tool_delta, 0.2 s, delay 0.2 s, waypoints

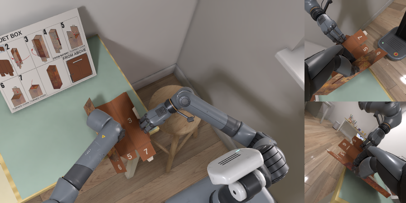R 171 1420 604, -32 94 -12, -80 -33 -50, 0, tips 19 45 121, 24 57 124, 6 57 124, -13 57 123. L 10 1385 518, -29 95 -15, -84 -32 -44, 0, tips 17 -39 123, 24 -52 124, 6 -52 124, -13 -52 121. Base. Camera 1482, 12 88 46, 99 -13 0

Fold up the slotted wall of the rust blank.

R500506497512501500500t503518491i499484493m500496498r500499500 L500500497504500499501t500501500i500499500m500499500r500500499 B500500500
